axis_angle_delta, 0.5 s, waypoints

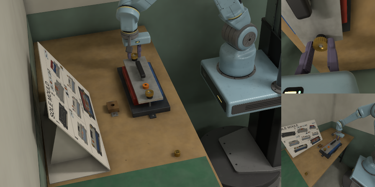R 515 -6 87, 2 0 -100, 100 -3 2, 28. Base. Camera 808 1521 1106, -16 -77 -62, -97 24 -4

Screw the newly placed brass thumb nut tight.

position: -0.4 -0.9 0.0; rotation: 0.02 0.01 -1.00 45.0; gripper: 0.0
base: 0.0 0.0 0.0
